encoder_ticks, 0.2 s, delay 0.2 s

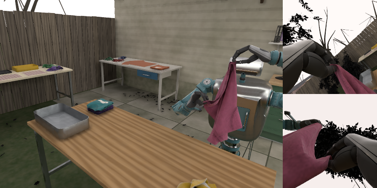R joints 57 28 -38 95 22 25 43, 594 -59 1208, 50 85 15, -5 -15 99, 0, tips 15 42 123, 21 55 125, 4 55 124. L joints 121 28 -57 64 132 -53 -28, 542 38 1430, 21 -78 -58, -15 56 -81, 0, tips 16 -42 123, 22 -55 125, 4 -54 124. Torso joints 245. Base. Camera 1528 270 1576, -72 -61 -34, -65 76 2
2702,2368,1612,3129,2298,2329,2532,0,15,42,123,21,55,125,4,55,124,3430,2366,1403,2780,3553,1440,1734,0,16,-42,123,22,-55,125,4,-54,124,245,0,0,2048

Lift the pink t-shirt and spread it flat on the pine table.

2700,2456,1663,3253,2308,2129,2516,0,16,50,120,21,48,122,4,53,123,3426,2385,1383,2818,3524,1467,1764,0,16,-51,120,21,-48,122,4,-53,124,245,0,0,2048
